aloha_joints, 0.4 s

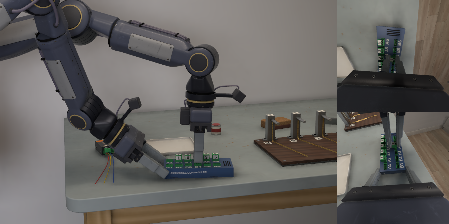R joints -38 75 -7 92 -115 44 145, 572 53 19, 78 -9 -62, -11 -99 0, 70. L joints -14 82 0 30 -19 77 15, 654 34 47, -6 0 -100, -10 -99 0, 14. Torso joints 534. Camera 485 -1128 436, 8 97 -23, 100 -9 -3
[-0.250, 1.430, -0.007, 0.527, -0.328, 1.343, 0.259, 0.13, -0.665, 1.306, -0.127, 1.603, -2.011, 0.767, 2.528, 0.64, 0.534]

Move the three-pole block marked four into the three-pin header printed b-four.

[-0.244, 1.455, -0.009, 0.512, -0.329, 1.333, 0.256, 0.00, -0.658, 1.312, -0.125, 1.596, -2.004, 0.755, 2.521, 0.54, 0.533]
